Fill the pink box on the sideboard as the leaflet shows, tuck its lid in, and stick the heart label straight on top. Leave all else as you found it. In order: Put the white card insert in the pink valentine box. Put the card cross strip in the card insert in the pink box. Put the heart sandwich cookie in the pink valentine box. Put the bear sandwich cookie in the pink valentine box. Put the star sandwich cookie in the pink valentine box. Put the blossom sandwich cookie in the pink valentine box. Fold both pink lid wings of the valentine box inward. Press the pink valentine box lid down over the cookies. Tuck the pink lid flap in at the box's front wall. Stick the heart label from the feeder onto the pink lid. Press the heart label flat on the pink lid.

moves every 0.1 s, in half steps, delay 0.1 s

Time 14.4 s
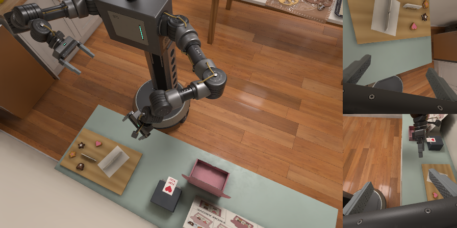C564 R396692405570563465471480406110e306679465 L436748347446584505441458569110e527688370

L462518500490514480500e423462486
L470512497491512482500e435464492
L477510498492510485500e444468496
L484506497491508487500
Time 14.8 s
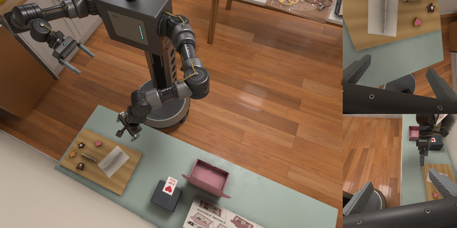C564 R395692405570563465471480406110e306679465 L428752347458591504443471577110e513681368

L488502497493506492500
L492502498495504496500
hold
hold
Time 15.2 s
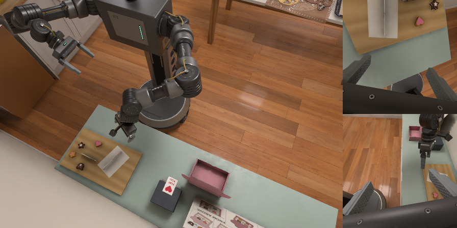C564 R395692405570563465471480406110e306679465 L425753346463593501445477580110e508679367

hold
B500500502
B500500507
B500500515
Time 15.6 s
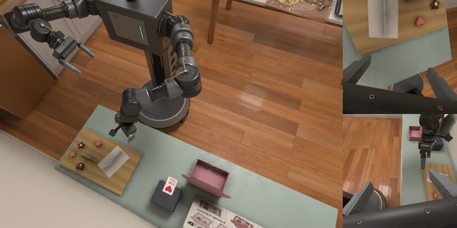C564 R396692405570563466472480406110e306679464 L427753346463593501444477580110e509679368

L503500499 B500500523
L505500498 B500500530
R504500500 B500500537
B500500543
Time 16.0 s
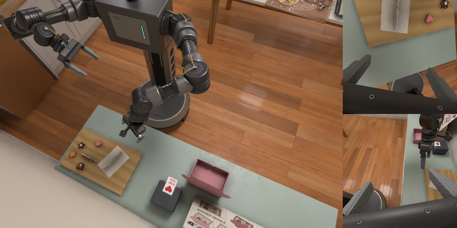C564 R405692400573563472480480404110e311679452 L441753345463593498437477575110e521679374

B500500549
L502498501 B500500555
R503500499 B500500561
L504500502500498500500 B500500565
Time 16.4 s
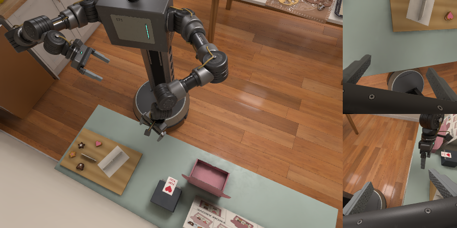C564 R423692394576563484497480402110e321679430 L468753345464593492426477563110e542679387

B500500570
L502500501 B500500574
B500500578
B500500578
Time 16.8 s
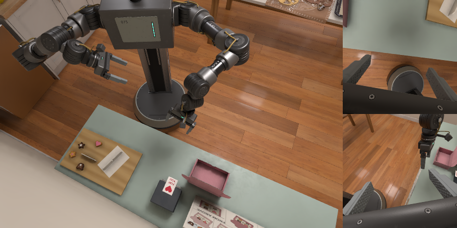C564 R445693391578563500516480403110e335679409 L498753352467593485415477547110e560679405

B500500580
B500500583
R501498503 B500500583
B500500584
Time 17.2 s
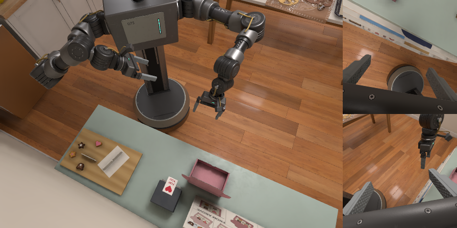C564 R477693395575563521542480411110e370679379 L539753372472593476405477522110e585679443

B500500583
B500500580
B500500579
B500500575
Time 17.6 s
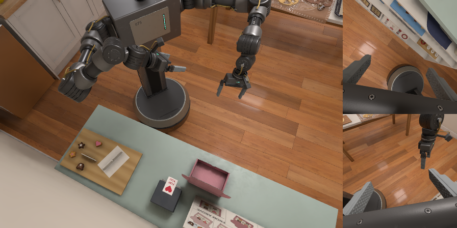C564 R503692405567563539562480425110e403679364 L569753398479593470403477497110e596679479

B500500572
B500500568
B500500564
R498500499 B500500559
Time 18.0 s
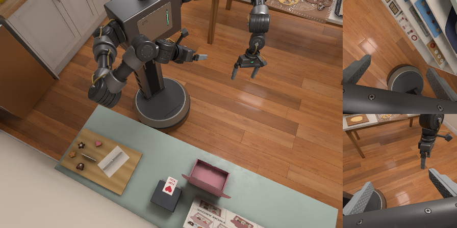C564 R522692419558563552577480439110e434679357 L588753425486593466405477477110e598679510

B500500553
B500500546
B500500540
L497500496 B500500534
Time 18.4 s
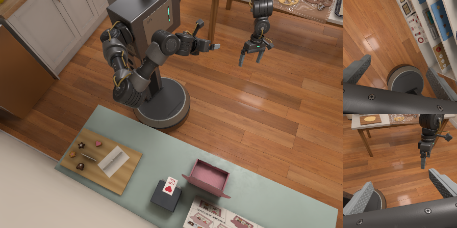C564 R534692430550563560585480451110e455679357 L598753447491593464410477464110e596679532

B500500527
B500500519
R497500496 B500500512
L499498497
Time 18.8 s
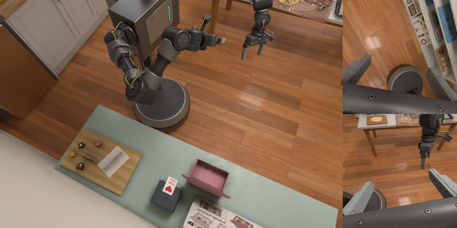C564 R539692436546563563588480457110e464679357 L601753456493593464412477458110e594679541

B504500501
B512500499
B520500500
L506506496502502501500 B528500500
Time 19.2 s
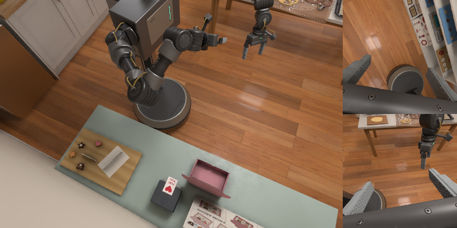C564 R542692433546563563588479457110e468679354 L605752453493593464412477458110e598679538

R506502496 B536500500
B543500500
L501500498 B549500500
B554500500
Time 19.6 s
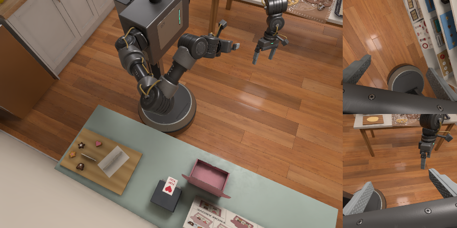C564 R557692423546563563588479457110e483679344 L620753443493593465412477458110e612679527

B559500500
B563500500
B567500501
B568500501
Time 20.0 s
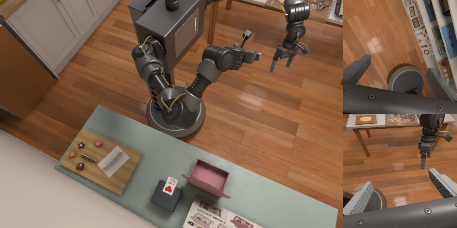C564 R579692406546563563588480457110e505679328 L642753427493593465412477458110e634679511

B569500501
B568500500
B566500500
B565500501
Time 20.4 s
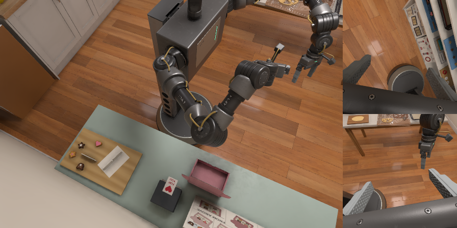C564 R601692391545563563588480457110e524679315 L664753412493593465412477458110e653679498

B562500501
B557500500
B552500500
B545500501
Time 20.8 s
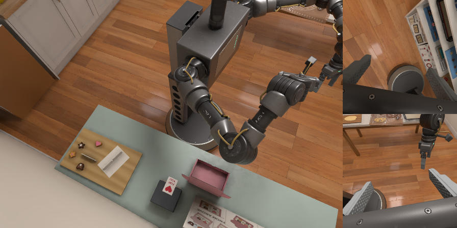C564 R623693376545563563588480457110e547679299 L686753396493593465412477458110e675679483

B538500501
B532500500
B524500500
B516500500
